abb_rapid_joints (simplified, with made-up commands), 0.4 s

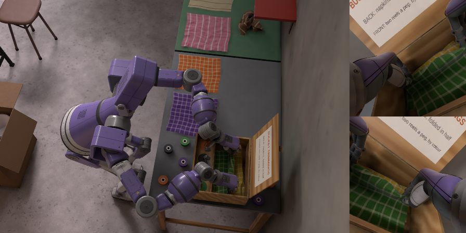R joints 113 55 -75 102 48 -64 53, 648 -232 849, 17 -1 -98, 98 0 17, 0, tips 15 32 124, 21 45 124, 4 45 124, -12 47 122. L joints 124 12 -89 86 42 -79 79, 646 -56 848, 17 1 -99, -99 0 -17, 0, tips 15 -41 123, 20 -53 125, 4 -53 124, -12 -49 121. Torso joints 268. Base. Camera 481 -859 2583, -7 49 -87, 99 14 -1
T_ROB_R: MoveAbsJ [113.3,55.1,-75.2,102.5,47.7,-64.4,52.8], v10, fine, tool0;
T_ROB_R: g_MoveTo 0.0;
T_ROB_R: Set_thumb [15.1,32.1,123.8];
T_ROB_R: Set_index [21.3,45.5,124.0];
T_ROB_R: Set_middle [3.9,44.9,124.5];
T_ROB_R: Set_ring [-12.2,47.2,122.0];
T_ROB_L: MoveAbsJ [123.6,11.8,-89.1,86.2,41.8,-79.1,78.8], v10, fine, tool0;
T_ROB_L: g_MoveTo 0.0;
T_ROB_L: Set_thumb [14.7,-41.2,123.1];
T_ROB_L: Set_index [20.4,-53.4,125.4];
T_ROB_L: Set_middle [4.2,-53.4,123.9];
T_ROB_L: Set_ring [-12.4,-48.7,121.3];
Set_torso [268.1];
Set_base [0.0,0.0,0.0];

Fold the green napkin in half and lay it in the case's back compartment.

T_ROB_R: MoveAbsJ [109.9,53.8,-75.5,99.9,41.7,-59.1,54.9], v80, fine, tool0;
T_ROB_R: Set_thumb [15.9,39.3,121.7];
T_ROB_R: Set_index [20.2,41.8,122.2];
T_ROB_R: Set_middle [4.1,44.3,123.7];
T_ROB_R: Set_ring [-12.2,47.1,122.0];
T_ROB_L: MoveAbsJ [121.6,11.0,-91.4,83.2,36.8,-74.9,80.4], v80, fine, tool0;
T_ROB_L: Set_thumb [16.1,-49.5,120.3];
T_ROB_L: Set_index [20.1,-45.9,122.6];
T_ROB_L: Set_middle [4.2,-52.7,123.1];
T_ROB_L: Set_ring [-12.4,-49.3,121.3];
Set_base [0.0,0.2,0.0];
